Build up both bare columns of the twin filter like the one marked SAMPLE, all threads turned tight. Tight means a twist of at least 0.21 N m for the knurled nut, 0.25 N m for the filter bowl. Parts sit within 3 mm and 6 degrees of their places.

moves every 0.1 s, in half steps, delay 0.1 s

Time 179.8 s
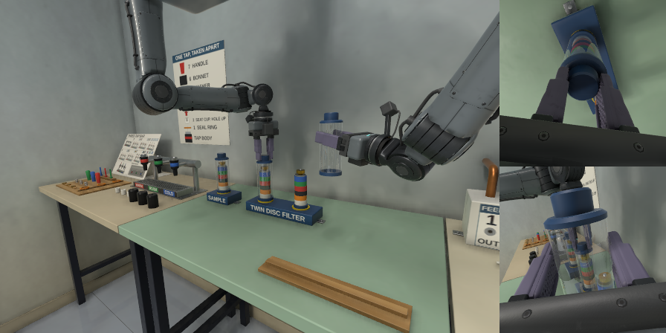C511 R551513413447483583584500554057e589452315 L512536462500600500599500517034e439482417

L500500500500608500500
L500500500500600500513
L500500500500566500500
L501500502500530500500
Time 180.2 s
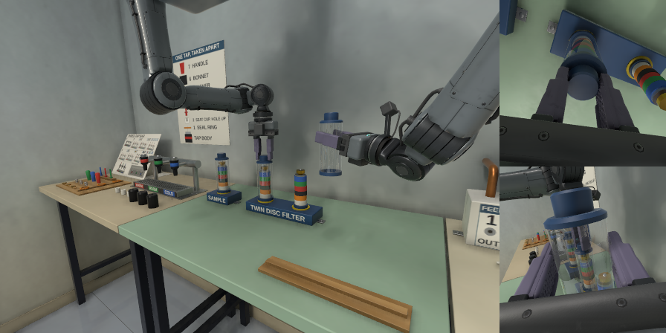C511 R551513413447483583584500554057e589452315 L512536462500600500586500450036e444482416

hold
L500500500
hold
hold
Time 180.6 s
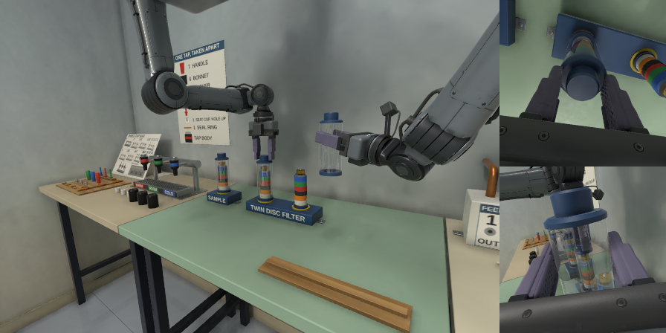C511 R551514413446483583584500554057e589452315 L512536463500600500584500446047e445482416

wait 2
L500500500500454500500
L500500500500408500500
L500500500500394500500
L500498500500392500500
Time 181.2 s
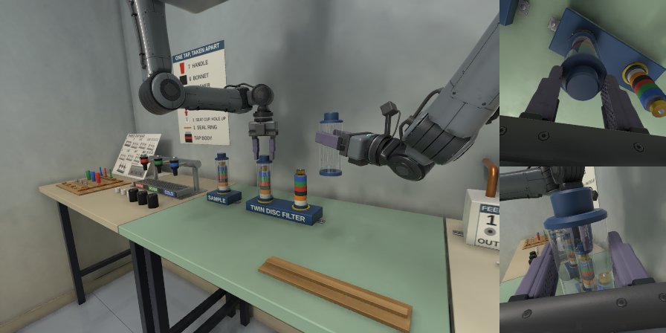C511 R550514413446483583584500554057e589452315 L512536463500600500599500489047e441482417

L500500500500392500500
L500500500500394500500
L500500500500394500500
L500500500502392499500
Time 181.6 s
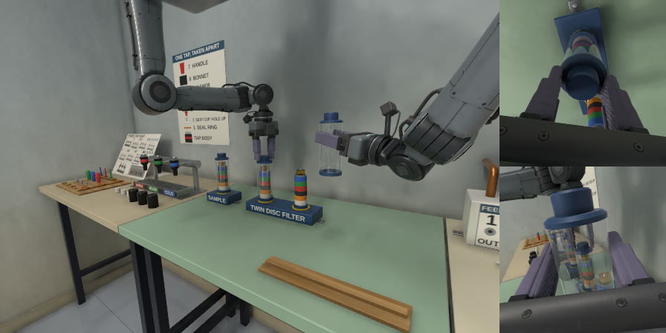C511 R551514413446483583584500554057e589452315 L512536463500600500575500566047e436482418

L500500500502392499500
L500500500500394500500
L500500500500394500500
L500500500500394500500
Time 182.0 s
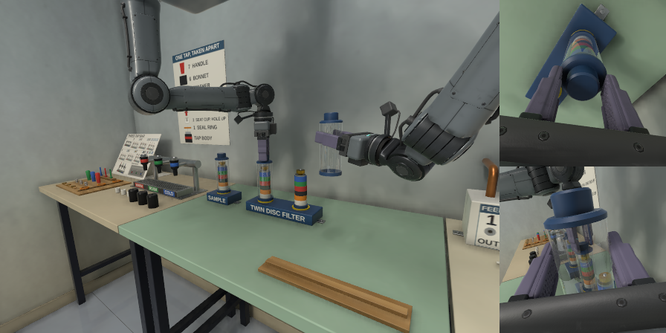C511 R551514413446483583584500554057e589452315 L512536463500600500501500600047e431482421

L500500500500392500500
L501500502500392500500
L500500500500394500500
L500500500500394500500
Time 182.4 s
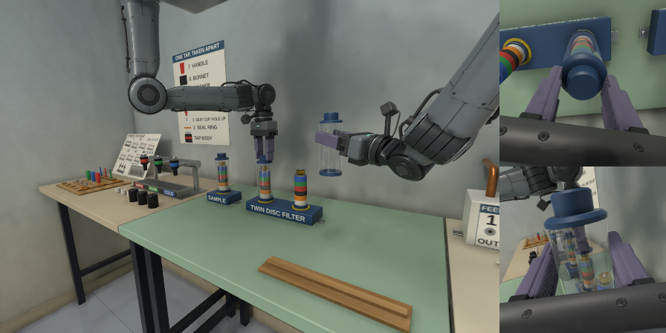C511 R551513413447483583584500554057e589452315 L512536463500600500426500567047e430482424

L500500500500394500500
L500500500500392500500
L500500500500392500500
L500500500500394500500
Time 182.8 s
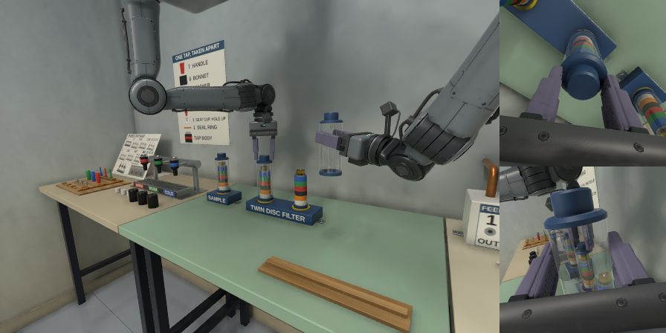C511 R551514413447483583584500554057e589452315 L512536463500600500400500490047e430482428

L500498500500394500500
L500500500500400500460
L500500500501436502460
L502500499501476502460
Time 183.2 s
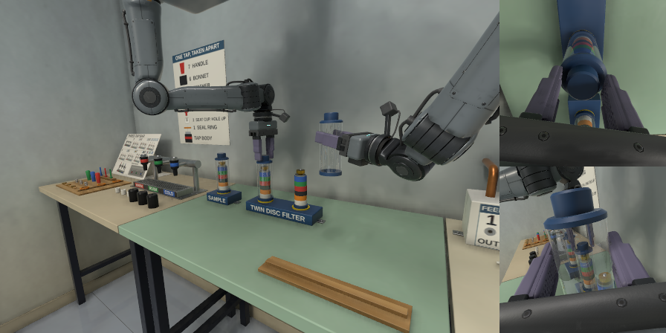C511 R551514413447483583584500554057e589452315 L512536463500600500435500424046e431482433

L500500500500494500460
hold
hold
hold
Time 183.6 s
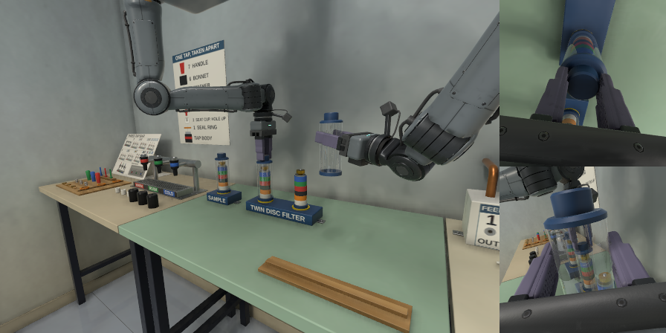C511 R551514413446483583584500554057e589452315 L512536463500600500439500420035e431482433

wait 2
L500500500500548500500
L500500500500594500500
L500500500500606500500
L500500500500606500500
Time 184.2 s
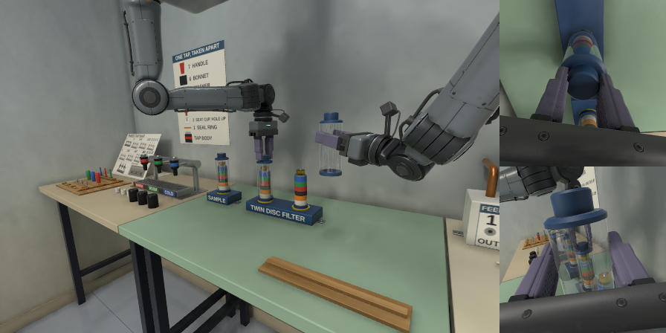C511 R551514413446483583584500554057e589452315 L512536463500600500410500456035e430482430

L500500500500608500500
L500500500500608500500
L500500500500606500500
L500500500500606500500
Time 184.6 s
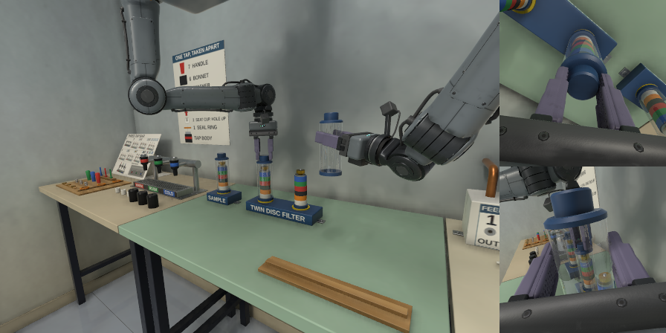C511 R551514413446483583584500554057e589452315 L512536463500600500407500537035e429482425

L500500500498608501500
L500500500498608501500
L500500500500606500500
L500500500500606500500
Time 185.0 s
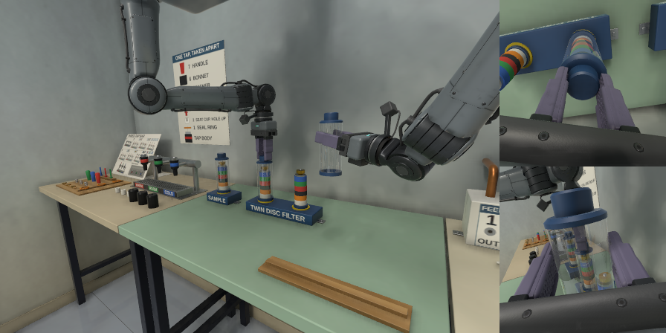C511 R551513413446483583584500554057e589452315 L512536463500600500465500594035e431482422

L500500500500608500500
L500500500500608500500
L500500500500606500500
L500500500500606500500
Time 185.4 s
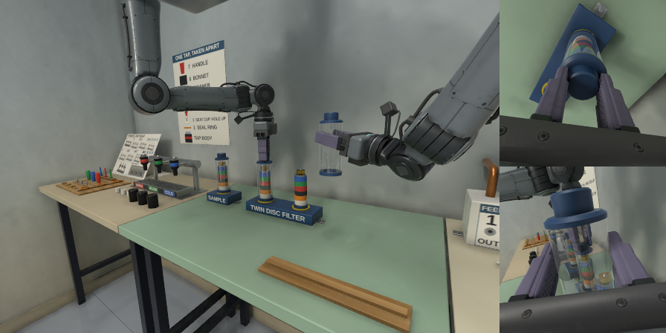C511 R551513413447483583584500554057e589452315 L512536462500600500546500589035e434482419

L500500500500608500500
L500500500500608500500
L500500500500608500500
L500500500500606500500
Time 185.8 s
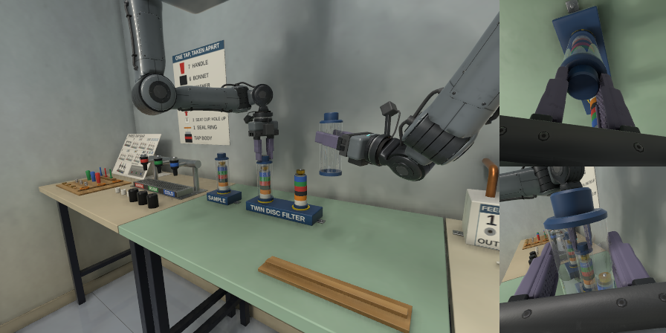C511 R551513413447483583584500554057e589452315 L512536462500600500597500525035e439482417

L500500500500606500500
L500500500500602500512
L500500500500566500500
L501500502500528500500
